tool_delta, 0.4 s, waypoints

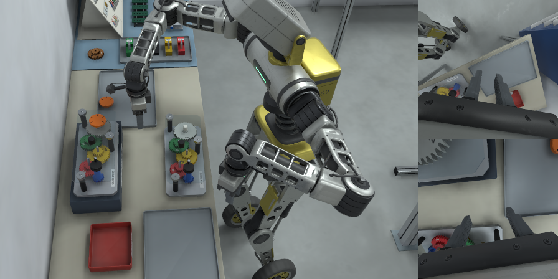R -181 1303 1212, 0 100 -1, -23 1 97, 68. L 121 1139 786, 0 100 0, -54 -1 -84, 26. Base. Camera 2261, 4 76 65, 100 -5 0

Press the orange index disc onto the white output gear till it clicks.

R568626536499500498500 L500500500 B500500500
